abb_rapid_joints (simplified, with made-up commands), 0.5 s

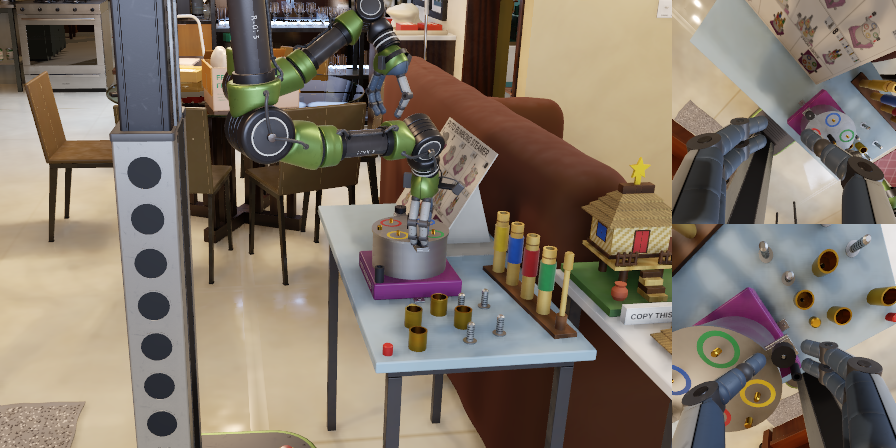R joints -22 -3 92 29 -63 128, 440 -29 914, -1 -4 -100, -40 -92 4, 38, tips 0 -28 145, 12 26 146, -12 26 147. L joints 21 -7 131 37 -103 128, 410 278 1121, 0 0 -100, 69 -72 0, 36, tips 0 27 145, 12 -26 147, -12 -26 147. Torso joints 821. Base. Camera 103 -1559 1501, 9 94 -34, 100 -9 1
T_ROB_R: MoveAbsJ [-22.0,-2.9,91.5,28.8,-62.7,128.2], v10, fine, tool0;
T_ROB_R: g_MoveTo 37.7;
T_ROB_R: Set_thumb [0.0,-28.5,145.0];
T_ROB_R: Set_index [11.5,26.4,146.3];
T_ROB_R: Set_middle [-11.5,26.2,146.6];
T_ROB_L: MoveAbsJ [21.0,-6.7,130.5,37.3,-102.7,128.1], v10, fine, tool0;
T_ROB_L: g_MoveTo 36.1;
T_ROB_L: Set_thumb [0.0,27.0,145.3];
T_ROB_L: Set_index [11.5,-26.0,146.5];
T_ROB_L: Set_middle [-11.5,-26.4,146.8];
Set_torso [820.6];
Set_base [0.0,0.0,0.0];

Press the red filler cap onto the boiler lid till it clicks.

T_ROB_R: MoveAbsJ [-14.2,-11.8,102.7,29.6,-66.1,126.4], v150, fine, tool0;
T_ROB_R: g_MoveTo 41.1;
T_ROB_R: Set_thumb [0.0,-29.7,145.0];
T_ROB_R: Set_index [11.5,28.0,146.2];
T_ROB_R: Set_middle [-11.5,28.0,146.5];
T_ROB_L: g_MoveTo 36.5;
T_ROB_L: Set_thumb [0.0,26.7,145.0];
T_ROB_L: Set_index [11.5,-25.8,146.2];
T_ROB_L: Set_middle [-11.5,-26.9,146.2];
Set_base [0.1,0.1,0.0];
